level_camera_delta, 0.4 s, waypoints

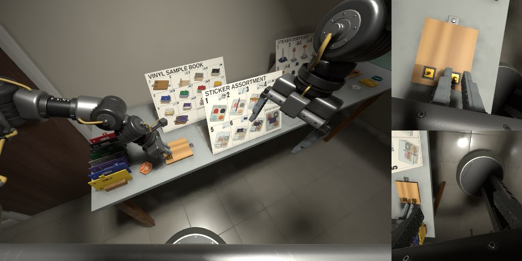R 190 276 229, -15 99 -3, 65 8 -75, 110. L -120 549 349, 43 88 19, 40 0 -92, 16. Base. Head 0 50. Camera 618, 0 77 64, 100 0 0

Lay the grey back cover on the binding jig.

R500500500 L472406554498547506497 B500500500
